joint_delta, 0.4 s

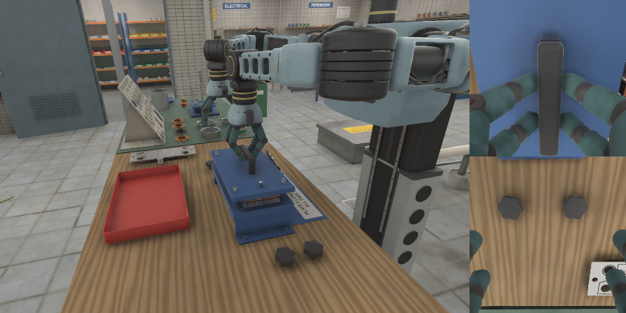R joints 103 65 -101 118 -85 88 -128, 420 -252 1026, -1 0 -100, 100 -1 -1, 103, tips 19 -59 131, 19 59 131, -19 59 131, -19 -59 131. L joints 94 18 -95 101 -87 86 -98, 411 -2 1005, 0 0 -100, -100 1 0, 15, tips 19 17 132, 19 -14 131, -19 -14 131, -19 17 131. Torso joints 742. Base. Camera 603 631 1291, -23 -88 -41, -96 26 -3

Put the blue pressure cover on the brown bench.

R500501500502500500501501t500500500i500500500m500501500r500500500 L510501510502511511501486t500472485i500537477m500535477r500459476
